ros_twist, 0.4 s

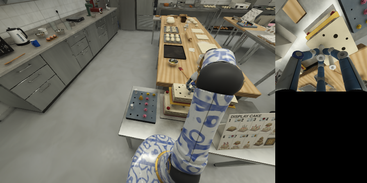R 527 -132 300, -1 -2 -100, 91 41 -2, 11, tips 0 -14 145, 12 6 145, -11 6 145. Base. Camera 16 165 800, 64 12 -76, 18 -98 0

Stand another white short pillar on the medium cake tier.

twist: {linear: {x: 0.001, y: 0.001, z: -0.028}, angular: {x: 0.00, y: 0.00, z: 0.00}}
gripper: {position: 0.000}
thumb: {thumb_x: 0.000, thumb_y: -0.010, thumb_z: 0.007}
index: {index_x: 0.012, index_y: 0.007, index_z: 0.009}
middle: {middle_x: -0.012, middle_y: 0.007, middle_z: 0.010}
cmd_vel: {linear: {x: 0.000, y: 0.000}, angular: {z: 0.000}}
